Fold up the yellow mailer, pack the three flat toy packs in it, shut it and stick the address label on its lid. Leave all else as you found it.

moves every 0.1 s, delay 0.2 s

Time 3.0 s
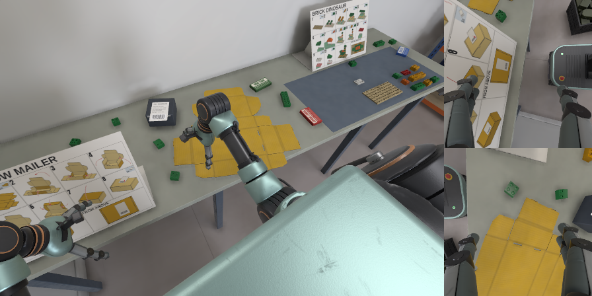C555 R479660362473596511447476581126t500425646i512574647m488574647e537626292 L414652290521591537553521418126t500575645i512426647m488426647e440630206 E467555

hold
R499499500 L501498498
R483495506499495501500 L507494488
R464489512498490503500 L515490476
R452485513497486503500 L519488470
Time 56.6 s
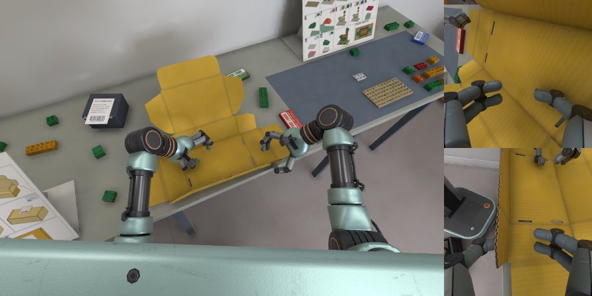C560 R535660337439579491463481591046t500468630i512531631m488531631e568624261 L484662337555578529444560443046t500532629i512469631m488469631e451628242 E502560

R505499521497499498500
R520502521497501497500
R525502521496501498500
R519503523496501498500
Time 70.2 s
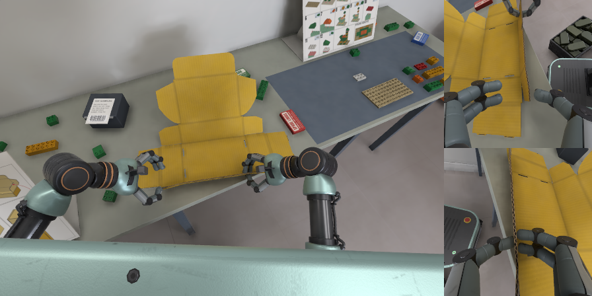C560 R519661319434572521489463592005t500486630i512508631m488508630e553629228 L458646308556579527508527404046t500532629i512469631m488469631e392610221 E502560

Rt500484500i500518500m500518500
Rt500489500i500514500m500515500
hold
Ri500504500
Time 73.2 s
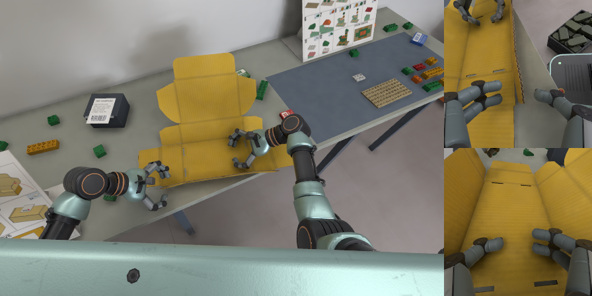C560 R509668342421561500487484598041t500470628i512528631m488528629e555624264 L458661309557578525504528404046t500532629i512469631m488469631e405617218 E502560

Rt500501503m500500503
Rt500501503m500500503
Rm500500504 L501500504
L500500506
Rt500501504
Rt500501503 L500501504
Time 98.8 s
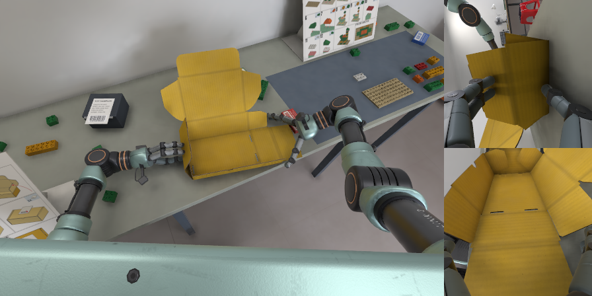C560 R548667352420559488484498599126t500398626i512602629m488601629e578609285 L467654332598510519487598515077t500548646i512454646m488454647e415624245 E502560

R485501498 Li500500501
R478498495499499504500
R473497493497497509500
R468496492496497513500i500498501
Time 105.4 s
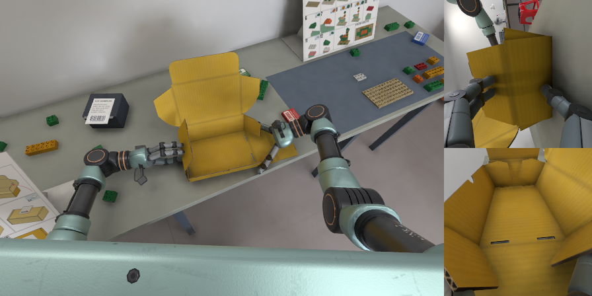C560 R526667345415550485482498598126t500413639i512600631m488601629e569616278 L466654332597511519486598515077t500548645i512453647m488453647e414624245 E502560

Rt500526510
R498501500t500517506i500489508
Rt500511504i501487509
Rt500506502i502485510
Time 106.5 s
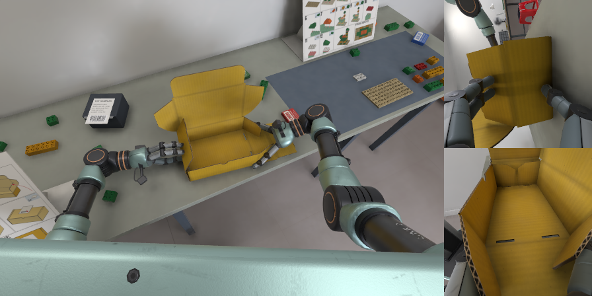C560 R527666345415550484481499598126t500432649i512597633m488601629e569616278 L466654333597512519485598515078t500548645i512453647m488453647e414624246 E502560

R492501486500505500500 L496499500500506499500
R491501485500506500500 L495499500500506499500
R492501485500506501500 L495499500501506499500
R493501488500504501500 L497499499501505499500
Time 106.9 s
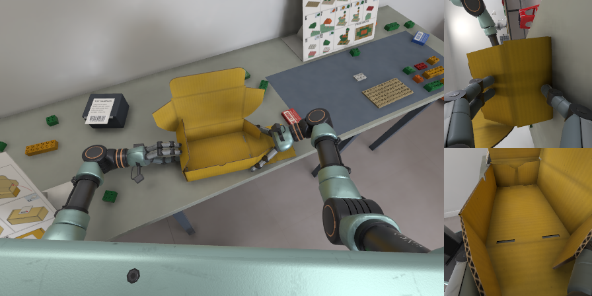C560 R525666341414550489487499599126t500433649i512598633m488601629e568621269 L464654332599511512487598515077t500548645i512453647m488453647e413623250 E502560

R495501492500503500500 L499499500500504499500
R496500495
hold
hold
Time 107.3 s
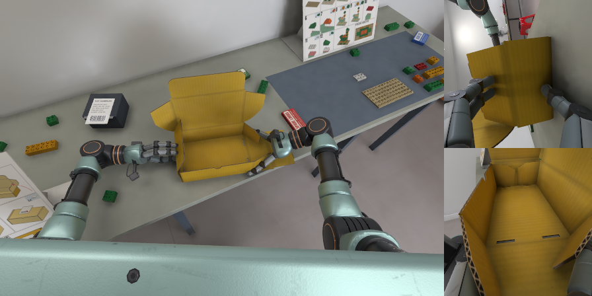C560 R524666338414550494493499600126t500433649i512598633m488601629e568624263 L462654333599511506488598516077t500548646i512453647m488453647e413623254 E502560

R498500499 L502497505499493510500t500496499i500504498m500504498
R499500499 L502494510498487521500t500491493i500511488m500512488
L501492507499489520500t500489488i500512487m500513486
L500494503499494513500t500488486i500513487m500512487
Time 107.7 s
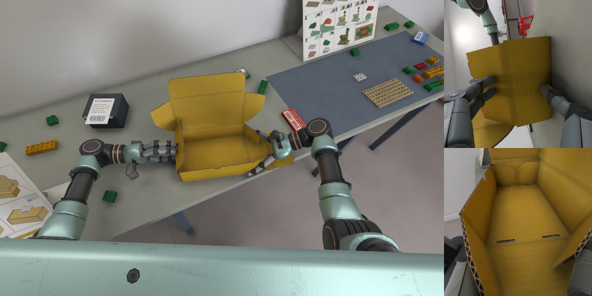C560 R523666337414550494493499600126t500433649i512597633m488601629e568624262 L462654334597521512477596514074t500546645i512455646m488456645e410622248 E502560

L500496500499497508500t500490489i500512492m500510493
L500497499499498507500t500493494i500511496m500509497
L501497498499499507500m500504499
L502497499499499507500t500498500m500504500
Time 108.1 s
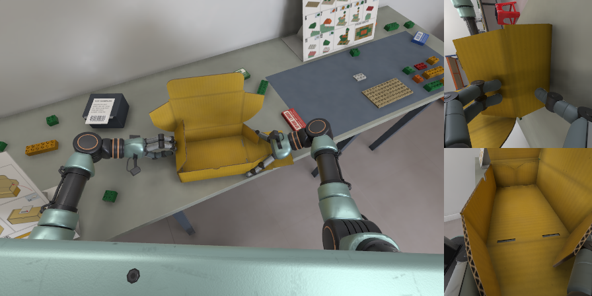C560 R523667337414550494493499600126t500434650i512595635m488601629e568624262 L462653336589540520457590510040t500530630i512472631m488473631e408622245 E502560

L502497499499499508500t500496501
L502498499499499509500t500498500i500504499m500505499
L502498499499499509500t500493497i500508498m500509497
L502498499499499508500t500489494i500512496m500512495
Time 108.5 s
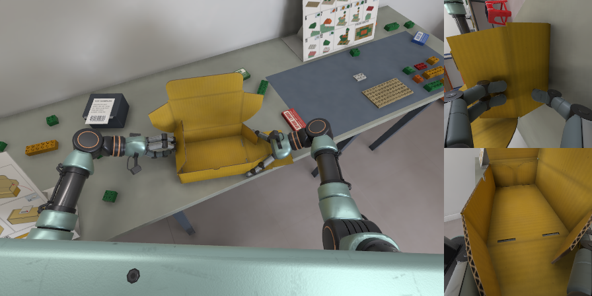C560 R523667337414550494493499600126t500434650i512595635m488601629e568624263 L462652336584551521447584507033t500526630i512477630m488477631e409622244 E502560

L502497499499499507500t500492496i500508498m500508497
L501497499499498507500t500502503i500494503m500494503
Rt500508503 L500497499499498507500m500491504
Rt500511504 L500496498499499507500i500490504
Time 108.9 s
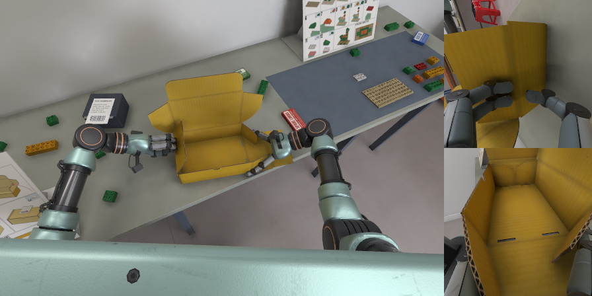C560 R523667337414550494493499600126t500434650i512594636m488601629e568624262 L462651336577560521438578505016t500519626i512486627m488486628e410623244 E502560

Rt500513504 L501496499500499506500i500492503m500495501
Ri500489507 L503498499500499505500t500501500i500493502m500498500
Ri501489507 L508501499499499506500i500494502
Ri501489507 L512506499499499507500i500494502
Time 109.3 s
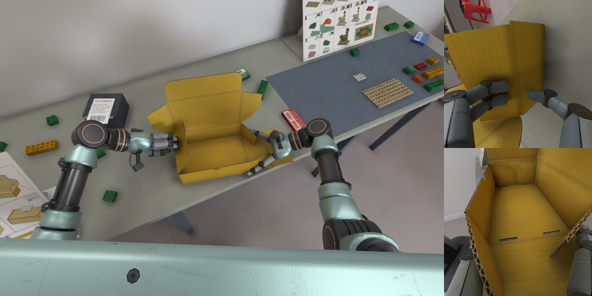C560 R524667337414550494493500600126t500439652i512592637m488601629e568624263 L462651335571567522431573503029t500524630i512478630m488477631e412623244 E502560

L514512500499498510500i500494503
L513518502498498513500i500493504
L509523504497497516500i500495504
L506525505497497518500i500499503
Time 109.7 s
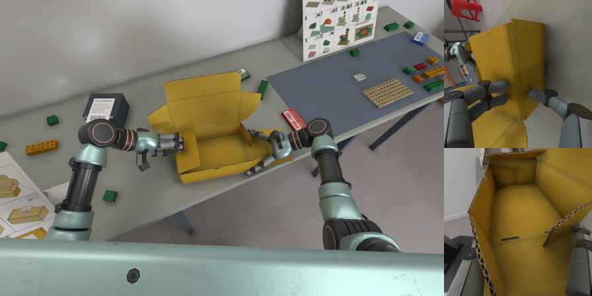C560 R524667337414550494493499600126t500441652i512589640m488601629e568624263 L466654336563574523424565501031t500524629i512474629m488477631e424627246 E502560

L505524505497497516500i500502501
L505520504498498512500i500504500
L504514502499499507500i500505499m500503500
L503507500t500497501i500506499
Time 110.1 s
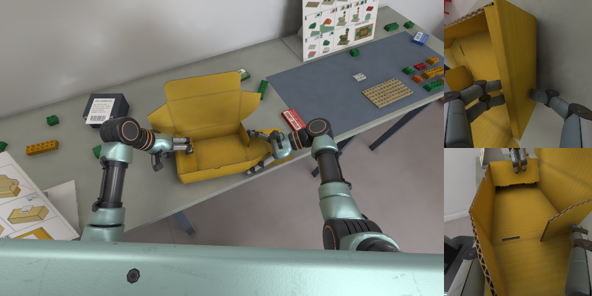C560 R524667338414550494493499600126t500442653i512588641m488601629e568624263 L467663338542588522410544495036t500526629i512471633m488475631e439629248 E502560

Lt500496501i500506499
Lt500495501i500505499
Li500505498
Lt500495500
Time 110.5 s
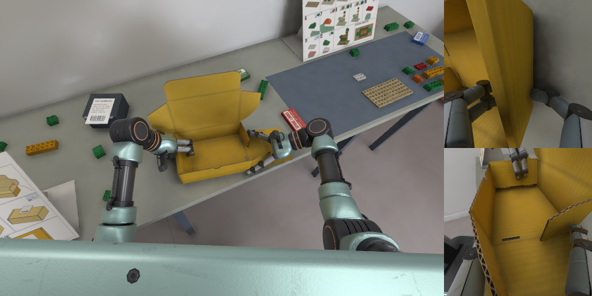C560 R524667338414550494493499600126t500442653i512588641m488601629e568624263 L467665338539589522409541494033t500526630i512475632m488478631e441629248 E502560

Lt500495500m500499500
L502502500i500504498
L501503500t500494499
L501503500i500504498
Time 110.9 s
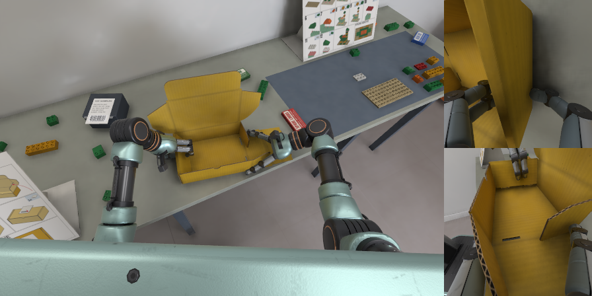C560 R524667337414550494493499600126t500442653i512587641m488601629e568624263 L466665338539589522409541494031t500525630i512476631m488477631e441629248 E502560

L501502500500501498500
L500502500500501496500
L500501500502502493500
L499500500504503490500
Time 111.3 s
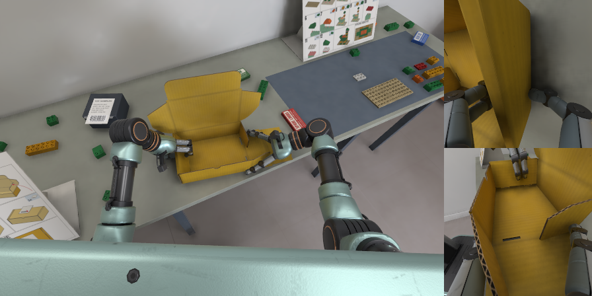C560 R524667337414550494493499600126t500442653i512587641m488601629e568624263 L466665338540589522409542494029t500523630i512477630m488477631e439629248 E502560

Rt500509502i500492504 L499499499506503489500
Rt500512503i500491505 L499498499507502489500t500498500
Rt500514503i500491505 L499498499508502491500
Rt500514502 L500498499507503492500
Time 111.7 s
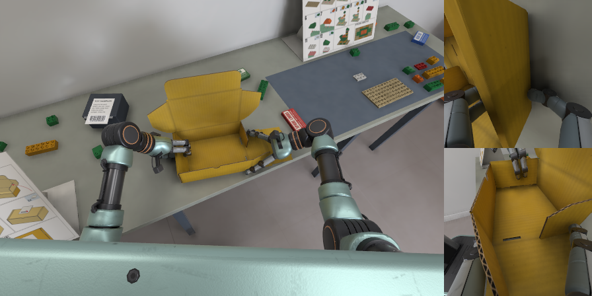C560 R524667337414550494493500600126t500445654i512585642m488601629e568624263 L465665339553581527416555501029t500523629i512477631m488477631e430628244 E502560

Rt500510501i501494503 L501498500506503493500t500498500
Rt500507501i502496502 L501498500t500498500i500504498
hold
Ri500495502
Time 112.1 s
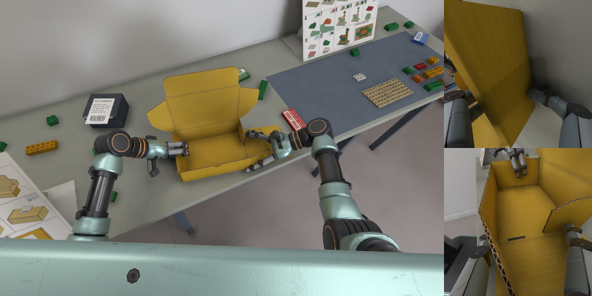C560 R524666337414550494493500600123t500451655i512581644m488601629e568624263 L465664339560574531421561507029t500523630i512477631m488477631e425627242 E502560

Ri500493503 Lt500499500
Ri500493504 L501500499502500503500
Ri500494503 L503502500505497510500
Rt500508501 L505504501506495516500i500503498
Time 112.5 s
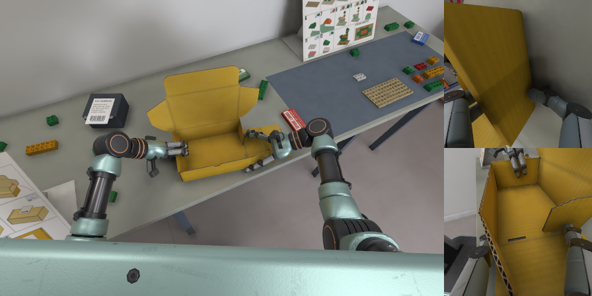C560 R524666337414550494493500600122t500451655i512579645m488601629e568624263 L465664339560574531421561507029t500523630i512478631m488477631e425628241 E502560

Rt500511501 L504505501503494518500i500502498
Rt500512501i501498501 L503506501500495516500
L501504501499497509500i500501499
L500502500
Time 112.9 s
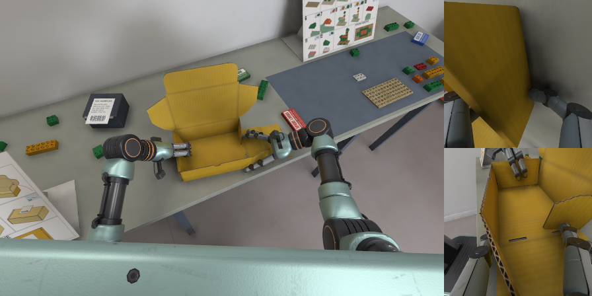C560 R523666337414550494493500600118t500454655i512576647m488601629e568624263 L466666340538584539409540504029t500524630i512479629m488477631e440629238 E502560

Ri500497501 Li500500501
Ri500494503 Lt500500499
Ri500493503 L500500499500500499500i500500501
Rt500508501i500493503 L500497498501502495500i500500501
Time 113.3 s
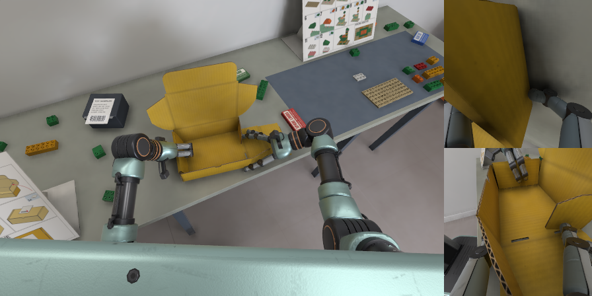C560 R523666337414550493493500600116t500455656i512576647m488601629e568624263 L466667340536585539407538502029t500523630i512478630m488477631e442629238 E502560

Rt500507501 L500496498501502495500
Ri500498501
Rt500505500i500501500
Rt500504500i501502499 Lt500498500
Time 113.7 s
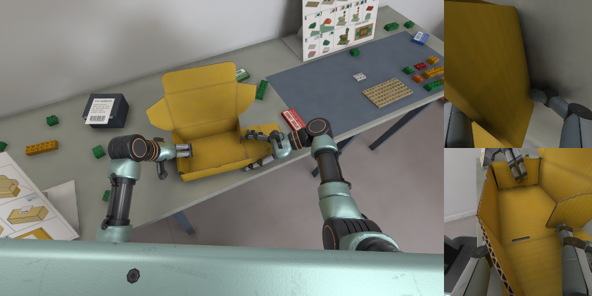C560 R524666337414550494493500600113t500456656i512571649m488601629e568624263 L466666339540583539409542504031t500525629i512477631m488477631e439629238 E502560

R500499499500500500500t500503500i501501499
Rt500504500i501499500
Rt500506500i501502499 Lt500497499
hold
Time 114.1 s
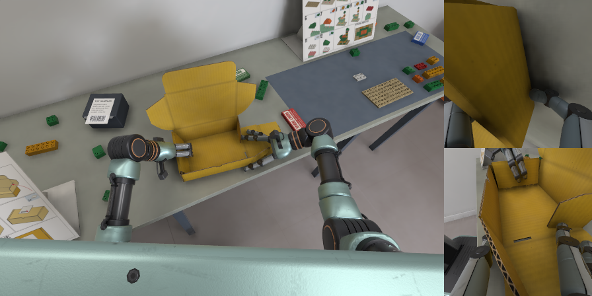C560 R524666337414550493493501600111t500457656i512570650m488601629e568624263 L466666339540583539409542504031t500525630i512476631m488477631e439629238 E502560

Li500502499
R500500500501500500500t500508500i500501500 L499498498
R500500501502500500500t500509500 L499496496501501499500
R499500501502500499500 L499496495501501498500i500502498
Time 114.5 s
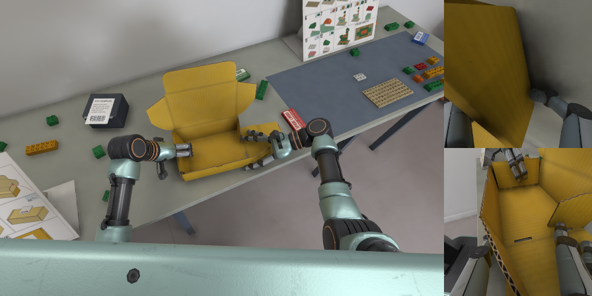C560 R524666337414550493493500600109t500460656i512570650m488601629e568624263 L466666339540583539409542504031t500524630i512476631m488477631e439629237 E502560

R499500501t500507500i500499500 L499498497500501497500
Ri500498501 L499498499500502495500i500503498
L498498500501504492500
Rt500505500i500499500 L498498499502505490500t500498500
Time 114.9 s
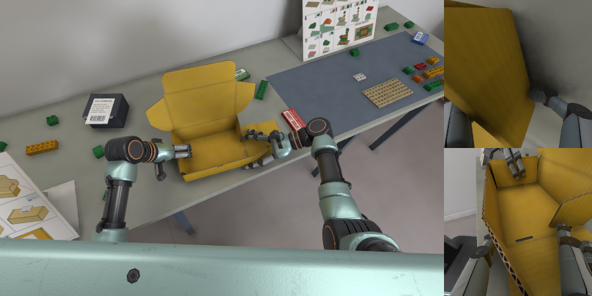C560 R523666338414550494492499600108t500462656i512571650m488601629e568624263 L465665338544581539411546506031t500524629i512476631m488477631e435629237 E502560

Rt500508500 L498497498502505489500
Ri500501500 L499497499502503491500
Ri500505498 L499498499501502495500i500504498
Rt500506500i500507497
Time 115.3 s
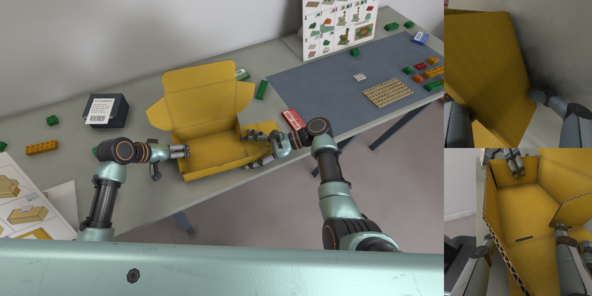C560 R524666338414550494492499600105t500462656i512568651m488601629e568624263 L465664338556574538418556511031t500524629i512476631m488477631e426628237 E502560

Rt500507500i500501499
Rt500506500i500497501
hold
Ri500502499
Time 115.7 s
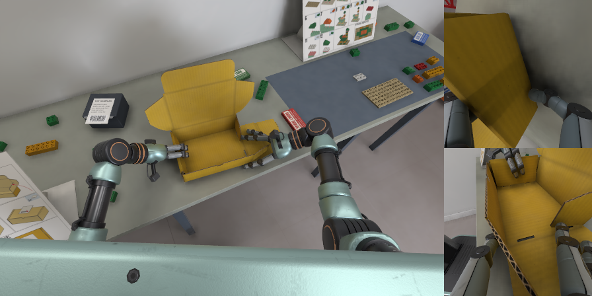C560 R523666338414550494492499600104t500464656i512568651m488601629e568624263 L465664338558572538420558512030t500524629i512477631m488477631e425627237 E502560

Ri500506498 L500498498i500504498
Ri500507497 L500497497
Ri500504498
Ri500503499
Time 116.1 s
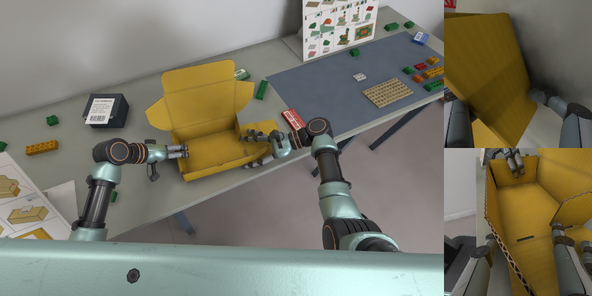C560 R523666337414550494492499600104t500464656i512568651m488601629e568624263 L465663337558572538420558512030t500524630i512477631m488477631e425627236 E502560

hold
Ri500504498
Ri500502499
hold
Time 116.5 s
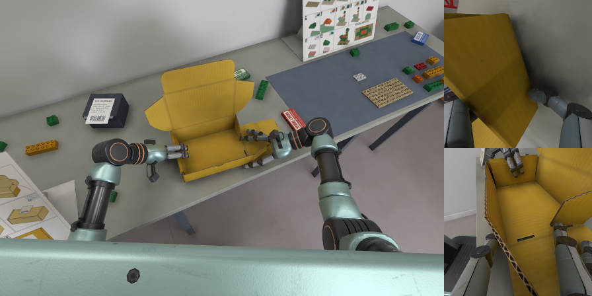C560 R523666338414550494492499600104t500464656i512569650m488601629e568624263 L465663337558572538420558512030t500524630i512477631m488477631e424627236 E502560

Ri500503499 L501500501500499503500
Ri500504498 L503502503499497509500
Ri500502499 L504504504498495514500i500503498
Ri500501500 L503506504498493516500
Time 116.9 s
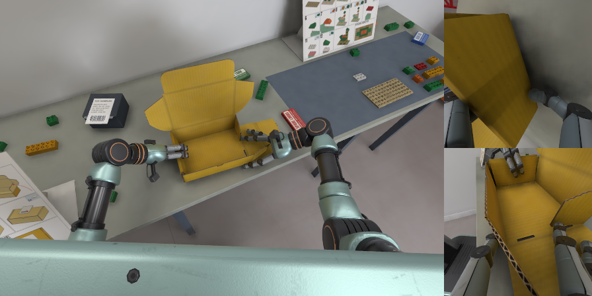C560 R524666338414550494492499600104t500464656i512569650m488601629e568624263 L465664338553575538416554510030t500524630i512478630m488477631e428628236 E502560

Rt500506500 L502505502498494514500
hold
Ri500502499 Li500501500
Rt500505500
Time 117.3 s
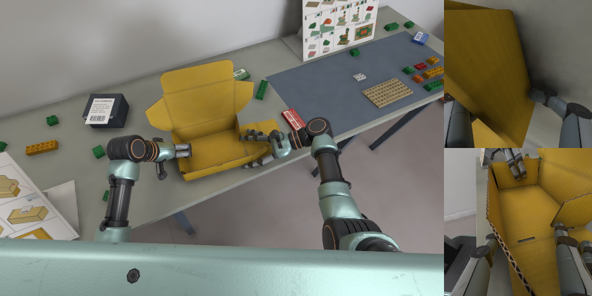C560 R523666338414550494492499600104t500465656i512569650m488601629e568624263 L465666339536584540408538503028t500523629i512479629m488477631e442629238 E502560

Li500500501
L500499498500501498500
L500496497501502495500t500501500i500500501
L499495498501502494500
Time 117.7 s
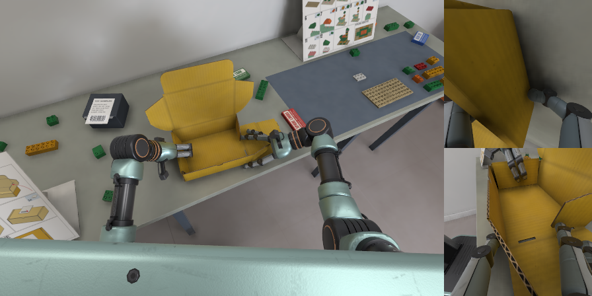C560 R523666338414550494492499600104t500465656i512571650m488601629e568624263 L465666339537584539408539503028t500523629i512478630m488477631e441629237 E502560

L499496499501502495500
L499497499501502494500
L499498499501503492500i500501499
L498498499502505490500
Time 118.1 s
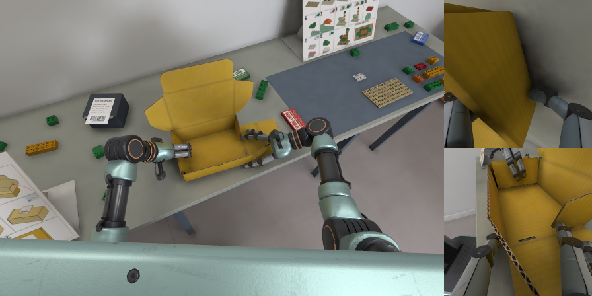C560 R523666338414550494492499600104t500465656i512571650m488601629e568624263 L465664338545580539411546506031t500525630i512477631m488477631e435629237 E502560

L498497499502505489500
L498497499501504491500t500498500
L499498499501502495500i500502498
hold
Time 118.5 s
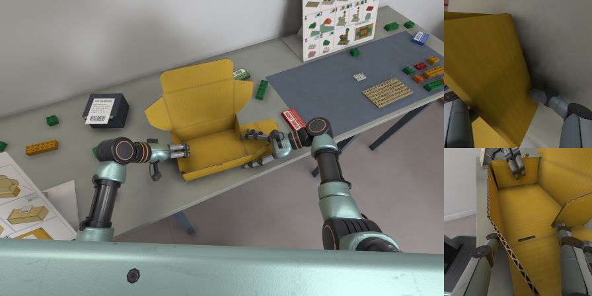C560 R524666338414550494492499600104t500465656i512571650m488601629e568624263 L465664338557573538419558512031t500525629i512476631m488477631e425628237 E502560

Li500503498
hold
R500501500500501500500 L501499499498497501500t500501500i500501498m500498500
R500501499497501500500 L501499499494492503500t500502501i500500498
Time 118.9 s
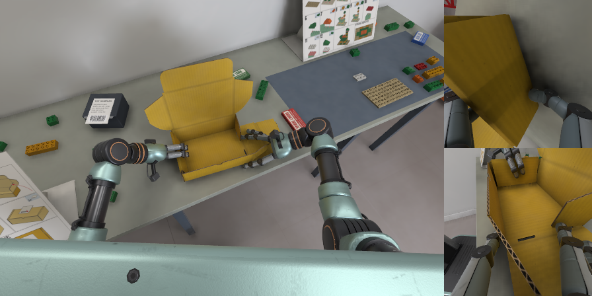C560 R523666338414550494492499600104t500465656i512571650m488601629e568624263 L465664338558572538420558513031t500524629i512476631m488477631e425627237 E502560

R501500499495500501500 L502499499491489504500i500500498m500498500
R500500499494500501500 L502499499490487504500t500501500
R501500499495500501500m500499501 L502500499490489505500
Rt500502500 L501500498489494506500t500500499
